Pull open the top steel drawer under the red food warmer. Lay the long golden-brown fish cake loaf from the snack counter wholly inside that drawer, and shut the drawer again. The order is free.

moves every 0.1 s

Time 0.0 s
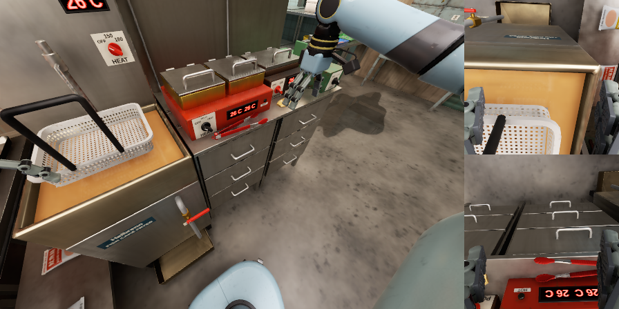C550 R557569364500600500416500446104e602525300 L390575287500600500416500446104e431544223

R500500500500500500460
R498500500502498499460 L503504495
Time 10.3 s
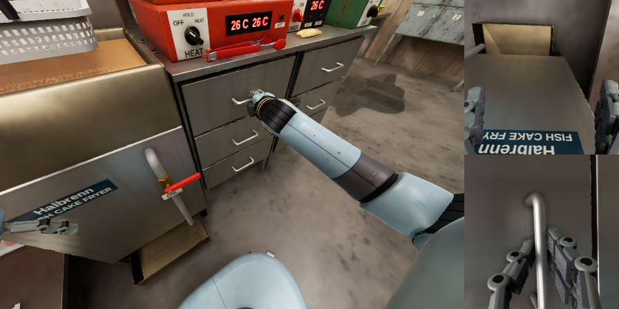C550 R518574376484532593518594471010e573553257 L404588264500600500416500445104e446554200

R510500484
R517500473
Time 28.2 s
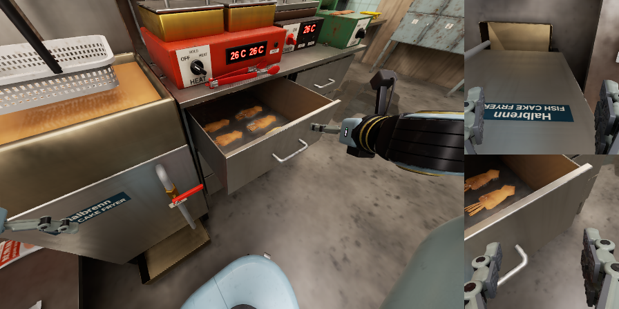C550 R566571329506558581600496495080e629513247 L404589265500600500416500445104e445554200

R488541506490488504500
R487527513492491503500
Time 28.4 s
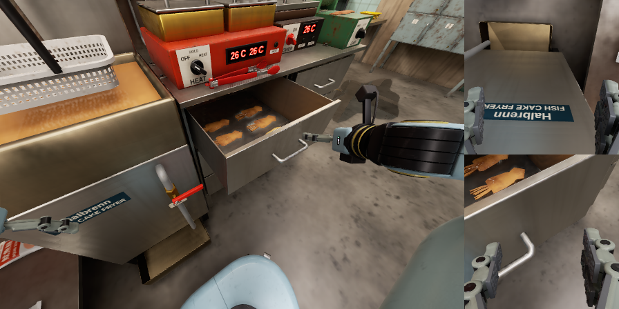C550 R564577330500562579600498501080e628514247 L404589265500600500416500445104e445554201

R488514516
R486504519
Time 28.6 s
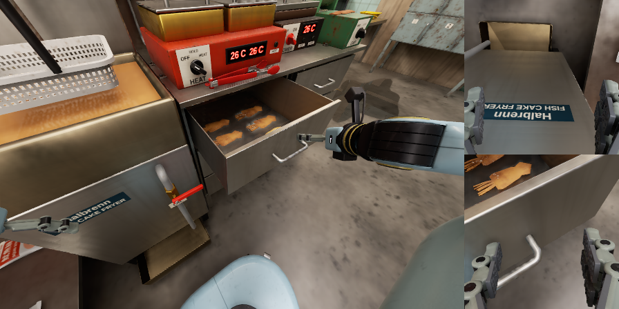C550 R562580334496564577600500505080e627516250 L404589265500600500416500445104e445554200

R484501522
R480499530
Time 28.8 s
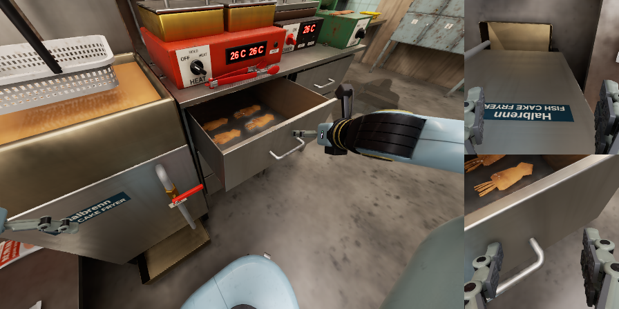C550 R559581338496565576600500505080e623521250 L404589265500600500416500445104e445554201

R475499539
R471499544500500501500
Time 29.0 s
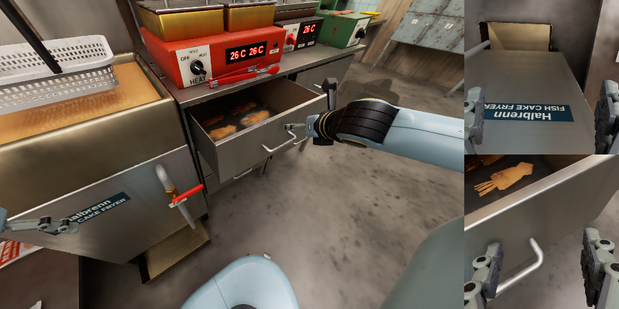C550 R552581347496565576600499505080e617528253 L404589265500600500416500445104e445554201

R470499545
R470499545
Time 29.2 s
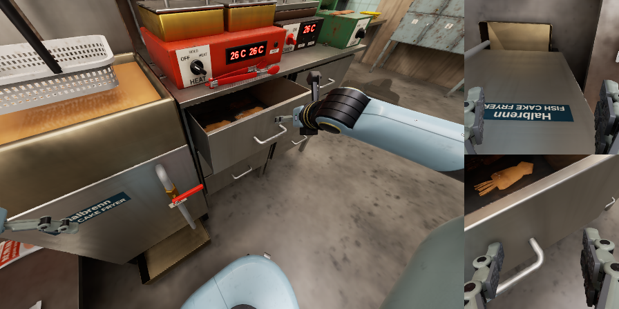C550 R547581357496565576600500506080e608536257 L404589265500600500416500445104e445554201

R471499544
R472499543
